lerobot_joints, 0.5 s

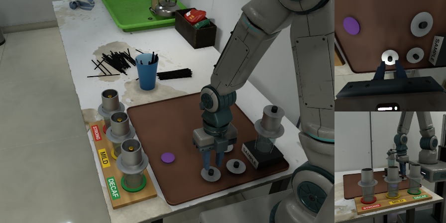R joints -19 19 3 142 2 25 16, 324 116 58, -10 0 -100, 7 -100 0, 28. Torso joints 449. Camera -229 427 743, 74 -23 -63, -29 -96 2
{"j1.pos": -19.4, "j2.pos": 18.6, "j3.pos": 3.0, "j4.pos": 142.0, "j5.pos": 2.2, "j6.pos": 24.7, "j7.pos": 16.3, "grip.pos": 25, "t1.pos": 448.8}

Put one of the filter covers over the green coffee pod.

{"j1.pos": -19.5, "j2.pos": 23.0, "j3.pos": 2.9, "j4.pos": 142.3, "j5.pos": 2.1, "j6.pos": 20.0, "j7.pos": 16.3, "grip.pos": 25, "t1.pos": 448.8}
